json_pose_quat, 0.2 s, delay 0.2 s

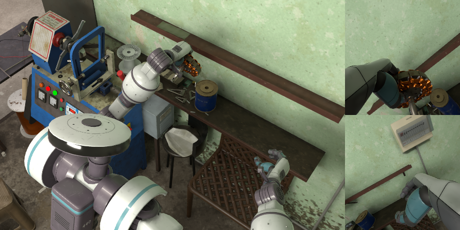R 614 -386 327, 44 74 -51, 87 -49 4, 45, tips 22 25 153, 30 91 155, 6 91 154. L 795 170 425, 42 19 -89, -90 -1 -43, 17, tips 20 -39 152, 30 -76 153, 7 -77 153. Camera -345 -656 1699, 50 40 -77, 61 -79 0
{"right": {"position": [0.614, -0.386, 0.327], "rotation": [0.235, -0.744, -0.446, -0.438], "gripper": 0.045, "thumb": [0.022, 0.025, 0.153], "index": [0.030, 0.091, 0.155], "middle": [0.006, 0.091, 0.154]}, "left": {"position": [0.795, 0.170, 0.425], "rotation": [0.220, -0.703, 0.670, -0.091], "gripper": 0.017, "thumb": [0.020, -0.039, 0.152], "index": [0.030, -0.076, 0.153], "middle": [0.007, -0.077, 0.153]}}

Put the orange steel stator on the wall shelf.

{"right": {"position": [0.612, -0.386, 0.328], "rotation": [0.235, -0.744, -0.446, -0.439], "thumb": [0.022, 0.026, 0.153], "middle": [0.006, 0.092, 0.154]}, "left": {"position": [0.821, 0.073, 0.388], "rotation": [0.212, -0.699, 0.666, -0.153], "gripper": 0.002, "thumb": [0.022, -0.058, 0.146], "index": [0.030, -0.066, 0.150], "middle": [0.007, -0.068, 0.149]}}
